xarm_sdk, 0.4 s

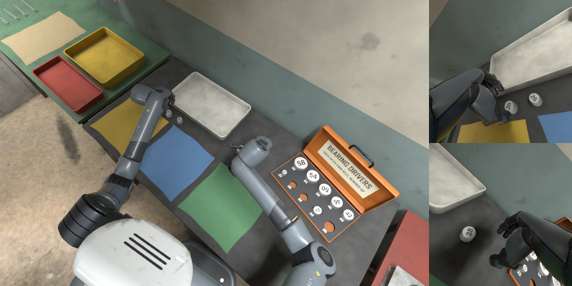R 603 21 79, 1 -1 -100, 100 -1 1, 51, tips 17 13 123, 27 81 125, 6 81 124, -13 40 67. L 597 479 66, 1 0 -100, -98 -21 -1, 48, tips 17 -14 124, 26 -79 125, 6 -79 125, -13 -40 67. Base. Camera 133 -75 977, 40 26 -88, 54 -84 0
right.set_servo_cartesian([602.7, 21.5, 79.4, 179.7, 0.7, 89.3])
right.set_gripper_position(454)
right.move_thumb(16.5, 13.0, 123.3)
right.move_index(26.6, 80.5, 124.5)
right.move_middle(5.6, 80.9, 124.4)
right.move_ring(-13.1, 40.3, 66.6)
left.set_servo_cartesian([597.1, 479.2, 66.4, -179.4, 0.1, -78.0])
left.set_gripper_position(425)
left.move_thumb(16.6, -14.4, 123.5)
left.move_index(26.5, -78.8, 124.6)
left.move_middle(5.6, -79.0, 124.7)
left.move_ring(-13.1, -40.3, 67.0)
base.move(0.0, 0.0, 0.0)

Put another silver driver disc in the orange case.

right.set_servo_cartesian([608.4, 87.0, 64.0, 179.1, 0.5, 91.7])
right.set_gripper_position(453)
right.move_thumb(16.6, 12.8, 123.3)
right.move_index(26.5, 80.0, 124.5)
right.move_middle(5.6, 80.3, 124.4)
right.move_ring(-13.2, 40.3, 66.7)
left.set_servo_cartesian([597.2, 479.5, 66.6, -179.4, 0.0, -78.0])
left.set_gripper_position(426)
left.move_thumb(16.3, -14.1, 123.5)
left.move_index(26.4, -78.9, 125.1)
left.move_middle(5.6, -79.1, 124.6)
left.move_ring(-13.1, -40.3, 66.7)
base.move(0.1, 0.0, 0.0)
